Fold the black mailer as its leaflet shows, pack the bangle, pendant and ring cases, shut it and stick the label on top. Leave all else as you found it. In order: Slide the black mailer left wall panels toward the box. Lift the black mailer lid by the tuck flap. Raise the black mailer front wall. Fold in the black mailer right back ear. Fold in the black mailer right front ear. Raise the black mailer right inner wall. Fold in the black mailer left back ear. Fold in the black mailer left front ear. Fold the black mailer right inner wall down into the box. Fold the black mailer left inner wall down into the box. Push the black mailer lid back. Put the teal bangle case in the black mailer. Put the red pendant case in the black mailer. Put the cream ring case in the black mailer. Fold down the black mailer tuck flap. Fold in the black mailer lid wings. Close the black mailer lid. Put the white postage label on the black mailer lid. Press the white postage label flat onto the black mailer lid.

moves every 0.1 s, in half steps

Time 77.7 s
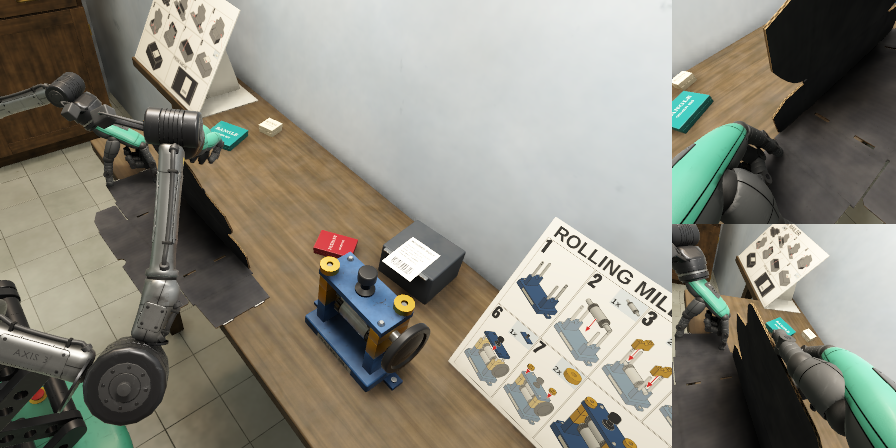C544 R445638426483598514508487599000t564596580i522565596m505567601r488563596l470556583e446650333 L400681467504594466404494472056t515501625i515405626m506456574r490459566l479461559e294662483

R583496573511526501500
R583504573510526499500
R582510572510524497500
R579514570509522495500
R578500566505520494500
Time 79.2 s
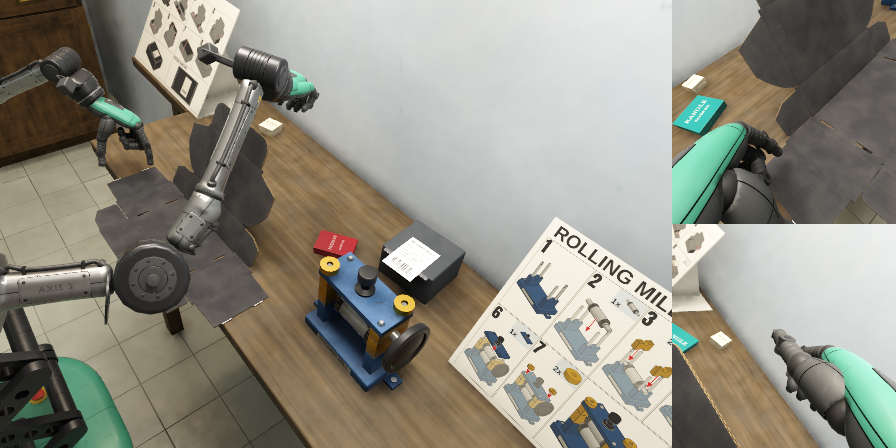C544 R482627456495597523536480591000t564596580i522565596m505567601r488563596l470556583e447633361 L397670471500593464405489472056t515501625i514405626m506456574r490459566l479461559e297659486

hold
hold
L499500498
L499502498
hold
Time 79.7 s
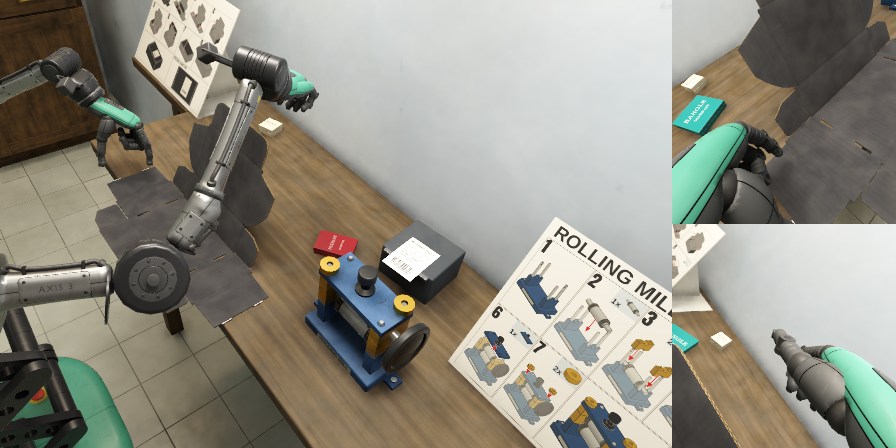C544 R482627456495597523536480591000t564596580i522565596m505567601r488563596l470556583e447633361 L397670470500593464405489472056t515501625i515405625m506456574r490459566l479461559e297659486

R500500500
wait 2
B498499500
B490495500
B477489501
B462481502
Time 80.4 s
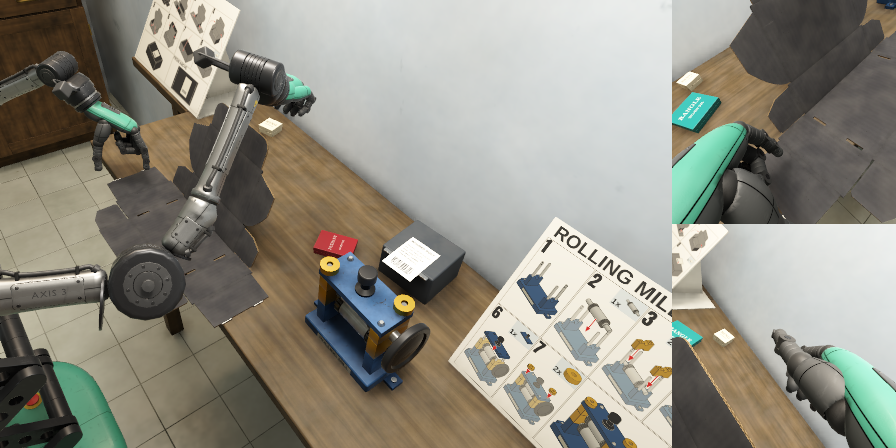C544 R480628452495597522536481591000t564596580i522565596m505567601r488563596l470556583e445633357 L395671466499593464405488472056t515501625i515405625m506456574r490459566l479461559e295659483

B451476502
B446473502
B446473502
B452476502
B462481502
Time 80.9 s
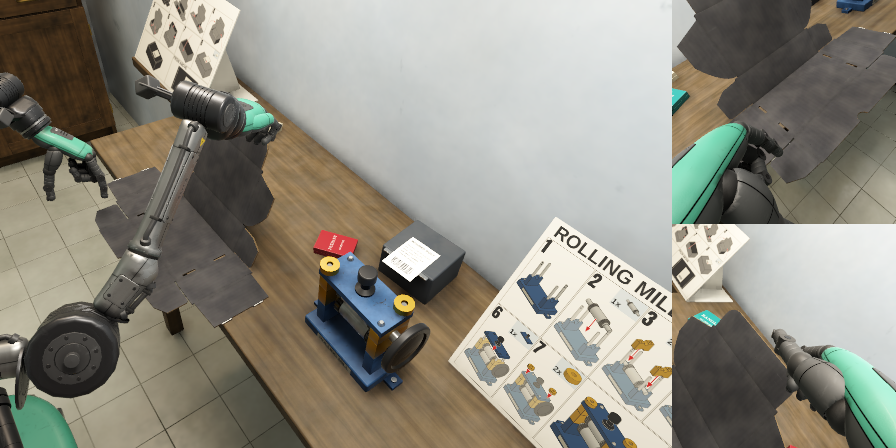C544 R466626425495597523535480591000t564596580i522565596m505567601r488563596l470556583e433633332 L381670439500594465405489471056t515501625i515405625m506456574r490459566l479461559e282659457

B476488501
hold
hold
hold
hold
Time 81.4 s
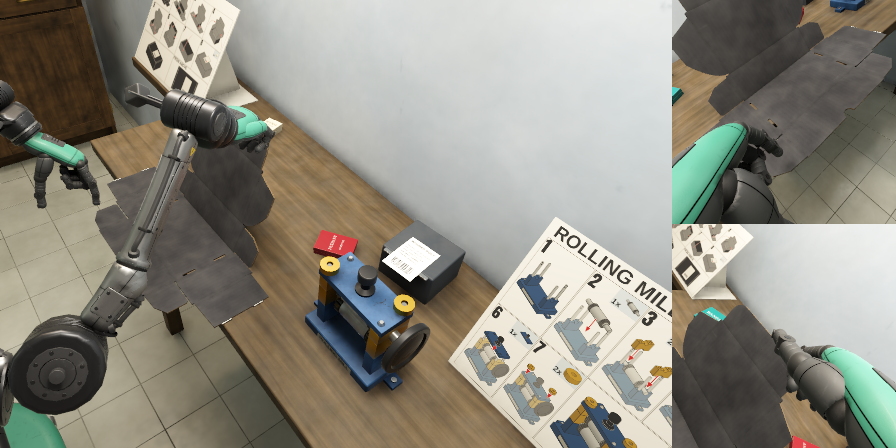C544 R465627423495597522535481592000t564596580i522565596m505567601r488563596l470556583e431633326 L380671436500593464405489471056t515501625i515405625m506456574r490459566l479461559e279659451

hold
hold
hold
hold
hold
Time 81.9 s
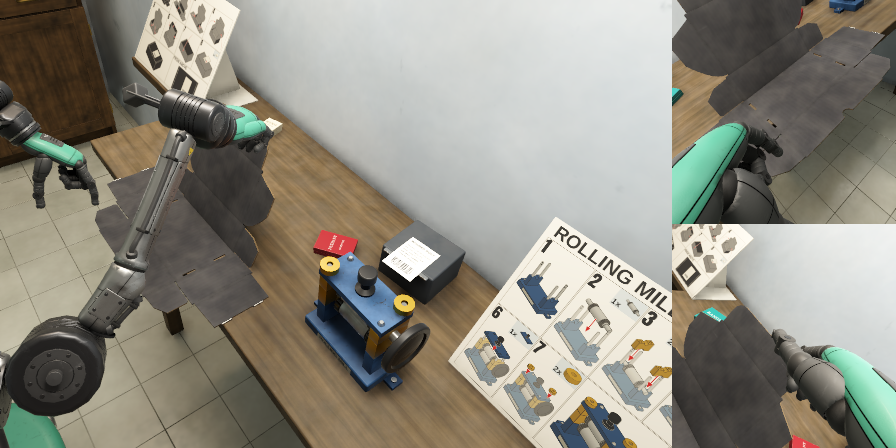C544 R465627422495597523535480592000t564596580i522565596m505567601r488563596l470556583e430633326 L380670435500593464405489471056t515501625i515405625m506456574r490459566l479461559e279659450

hold
R494488458496512493500 L509476503503504497500
R488482418490524486500 L524460510507510496500
R479490402489528484500 L543468517512518492500
R470512415492524488500 L554496521518524490500
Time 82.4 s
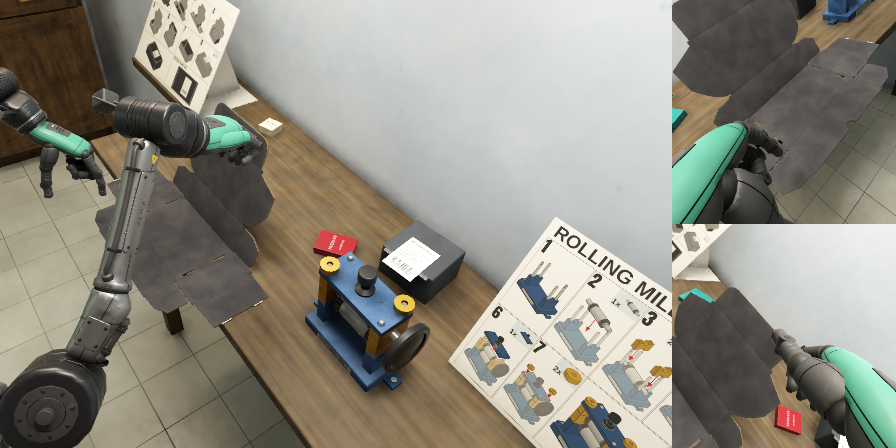C544 R462625407506598518546482587000t564596580i522565596m505567601r488563596l470556583e433635317 L385665438501595470402494479056t515501625i515405625m506456574r490459566l479461559e285658452

R456540436497518490500 L563516529521528487500
R444562452500512494500 L565522531521530485500
R434578459503508497500 L567524528521530485500
R432582462505508496500 L566522526519532486500
R432584462505508496500 L562518519517532489500
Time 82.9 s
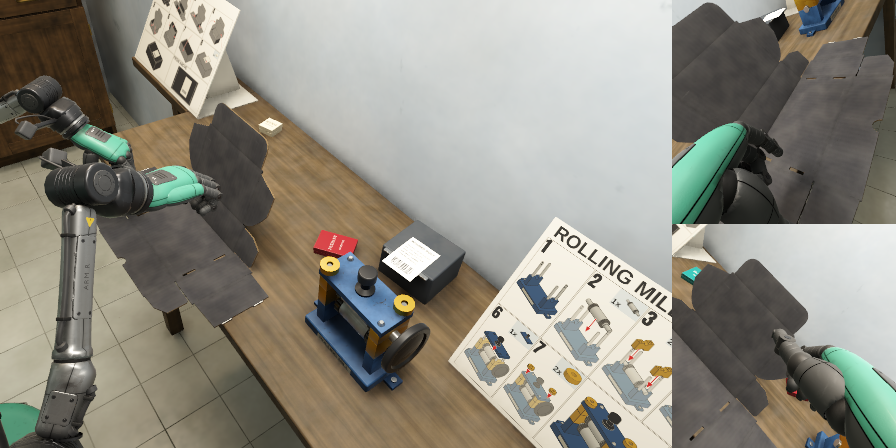C544 R447642396514597519554476581000t564596580i522565596m505567601r488563596l470556583e430648299 L402671445505599485400506506056t515501625i515405625m506456574r490459566l479461559e298660451

R436578467505508496500 L556514512514534492500
R456550480 L551508503511536497500
R481520491 L547502496508538500500
L546500493509538502500
L545500491507538502500
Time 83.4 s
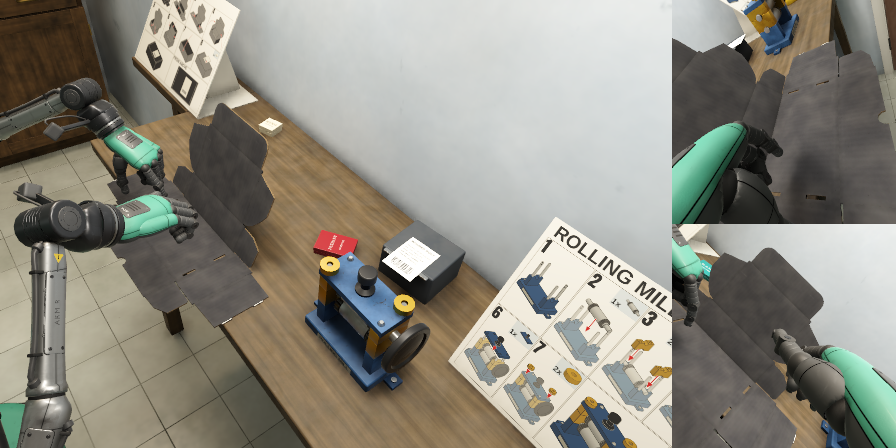C544 R440651393515597521556474579000t564596580i522565596m505567601r488563596l470556583e426653289 L415672446503600493408506538056t515501625i515405625m506456574r490459566l479461559e313657450

L545500491507538502500
L545498491507536502500
L545500491507538502500
L545498491507538502500
L545500491506538500500
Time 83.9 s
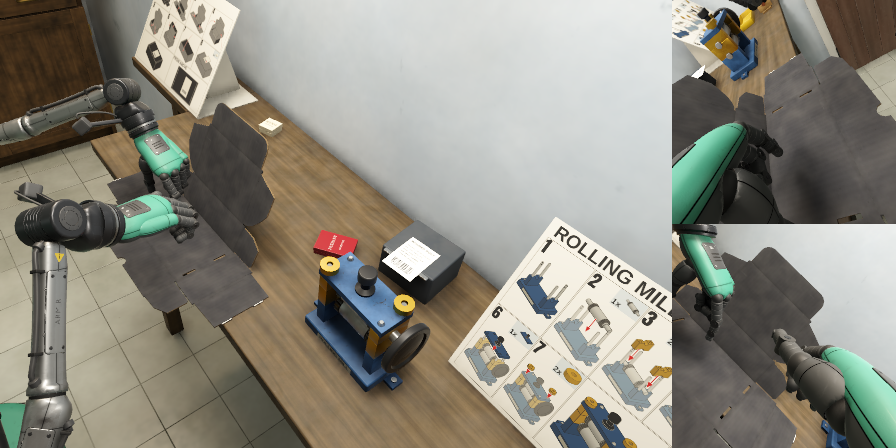C544 R440651393515597521556475579000t564596580i522565596m505567601r488563596l470556583e426653290 L426672444499600498425501566056t515501625i515405625m506456574r490459566l479461559e331649445

R500500500 L541500492506536500500
L527500494506524500500
hold
hold
hold
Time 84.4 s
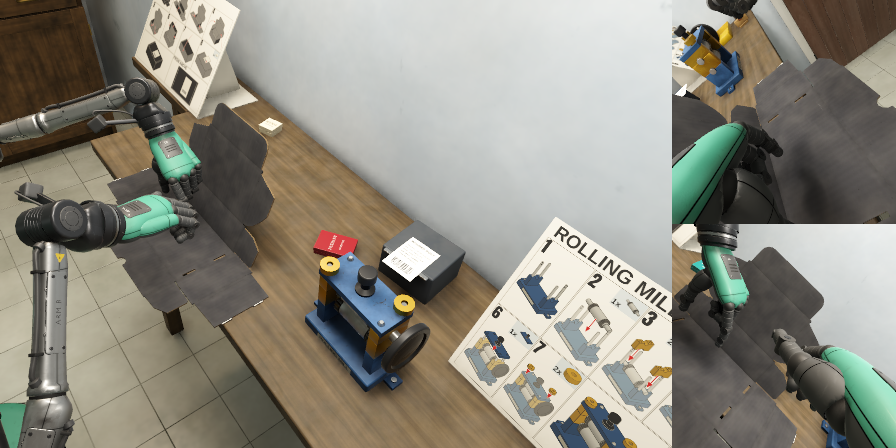C544 R440651393515597521556475579000t564596580i522565596m505567601r488563596l470556583e426653290 L431672443499600501435499576056t515501625i515405625m506456574r490459566l479461559e340642441

hold
hold
R499498496
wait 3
Ri500501500
Rt506493504i499502507m500498499
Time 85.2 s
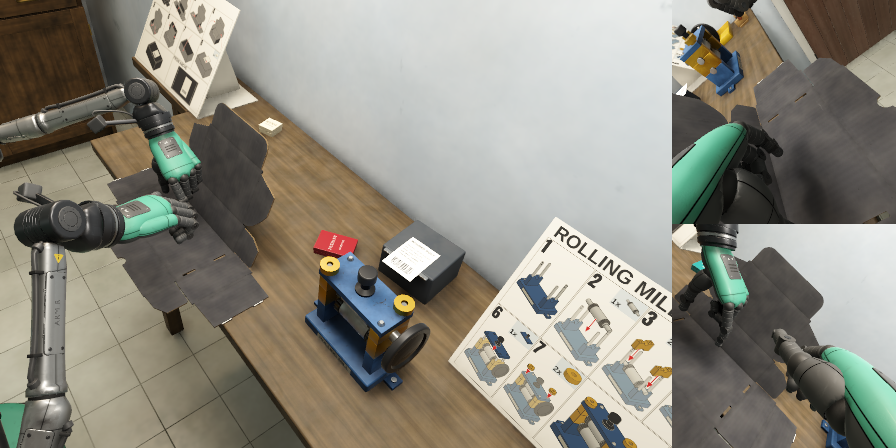C544 R440650392515597521556475579000t564596580i522565596m505567601r488563596l470556583e426653289 L431672443499600501435499576056t515501625i515405625m506456574r490459566l479461559e340643441

Rt513468521i498512522m500494495r500495497l501499499
Rt499436538i495528528m501482488r501486489l503493494
Rt464414540i494533519m501479479r502481479l506486486
Rt442422523i495526504m502484480r502484476l507485481
Ri497512498m501494488r501492485l507489485
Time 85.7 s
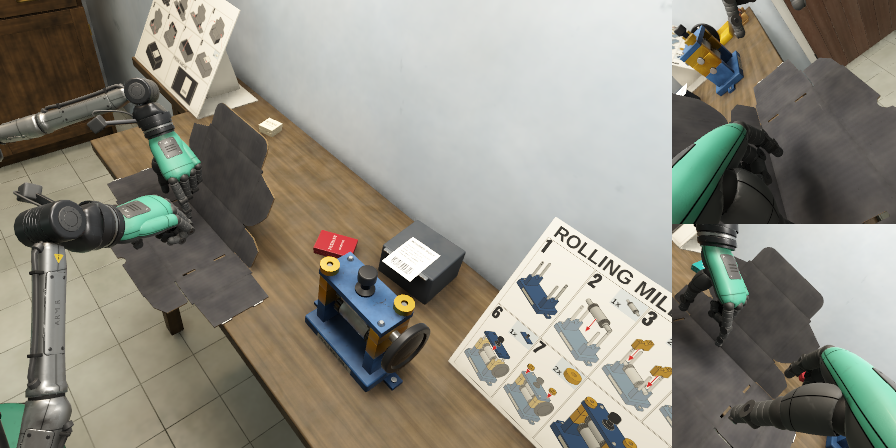C544 R440650392515597521556475579048t542511626i516602625m506546581r489544576l474542570e426653289 L431672443499600501435499576056t515501625i515405625m506456574r490459566l479461559e340643441

Rt475477497m500498493r500498493l505497491
Rr500499496l502500495
Rt496497499
Ri500503499
hold
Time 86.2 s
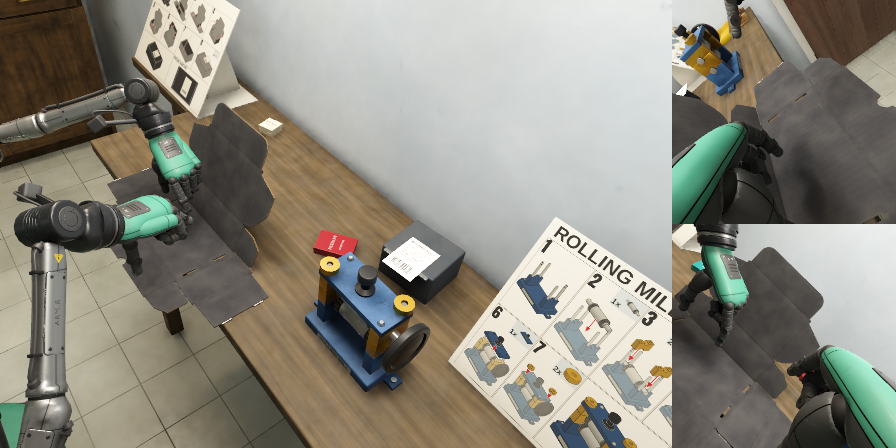C544 R440650392515597521556475579071t516488623i515603625m506544574r490541567l478539560e426653289 L431672443499600501435499576056t515501625i515405625m506456574r490459566l479461559e340643441

hold
hold
hold
R482504510504502501500t500509501i500495501 L499512498
R464514519507506502500t500515501i500490501e497512511 L498526499
R452540521512510505500t500515499i500488501 L498538501
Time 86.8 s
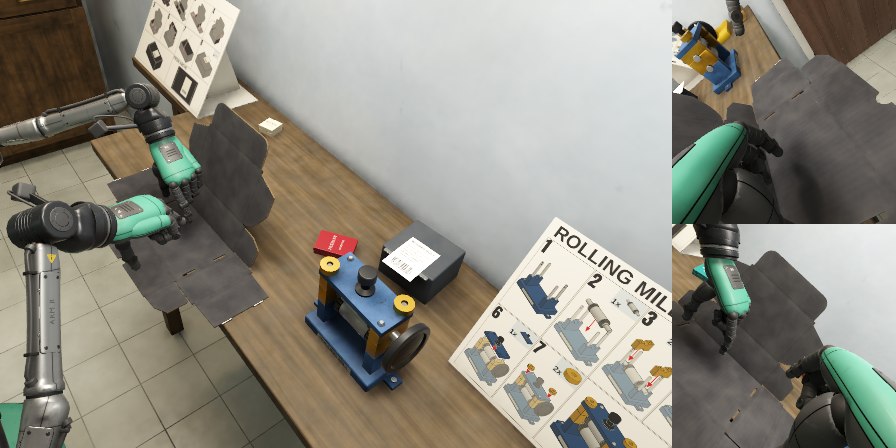C544 R436652395515596523558473577056t515499624i515596626m506544574r490541567l479539560e426655290 L430676442499600501435499576056t515501625i515405625m506456574r490459566l479461559e339644441

R452564512516512504500t500512494i500491499 L498536501
R452580506518512503500t500507493i500490491 L499530498
R456582505516512504500i500494493 L499520498
R464576506513510502500t500503494i500496492 L500516500
R474568510509510502500t500504498i500499501r500500499 L498516501
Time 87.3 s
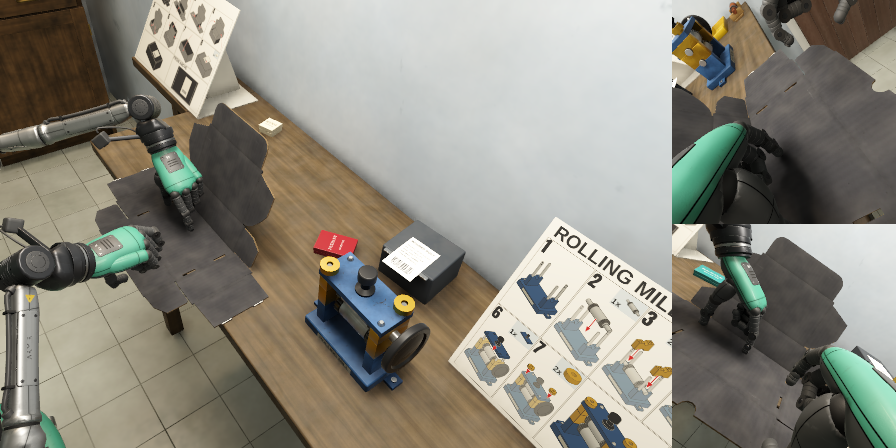C544 R425671397515593534566465567039t515510615i515584617m506544574r490541567l479539560e418665286 L430681443500600501435499576056t515501625i515405625m506456574r490459566l479461559e339646440

R483560511506508500500t500509497i501492500m500500498r500500497l500500498 L498522501
R491556513504506501500t500502499i500498500m501500500r500500499l501500500 L500526500
R496554514504506499500t500505498i501494497m500500499r500500499l501500499 L500528500
R496550514502506499500t501507498i501492497m500500497r500500497l501500497e484518503
R497532511t500509498i501490497l501500497 Lt500499500
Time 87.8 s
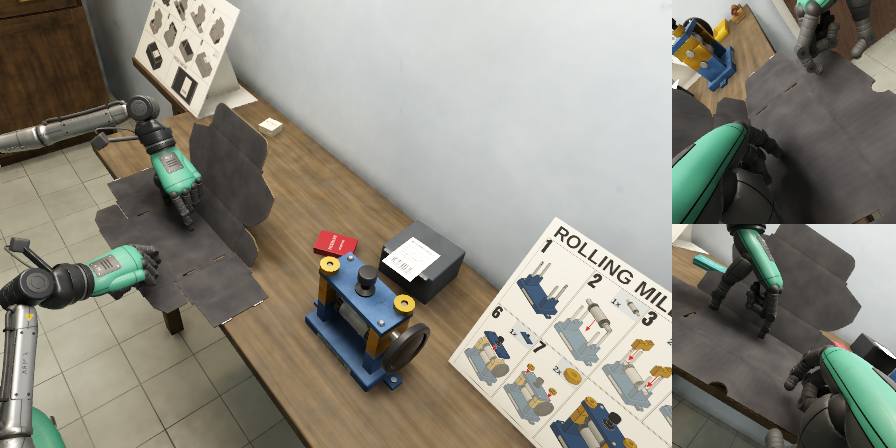C544 R422684400517591537569462562025t516519613i516574616m506544572r490541564l479540557e412672285 L430681442501600501435500576056t515502624i514406625m506456574r490459566l479461559e339647440

Rt500505499i500495499m500500497 L499528502i501498501
Rt499490501i499510499m500500503r500500502l500500502
Rm500500504l500500502 Li501498500
hold
Rr500500502l500500502
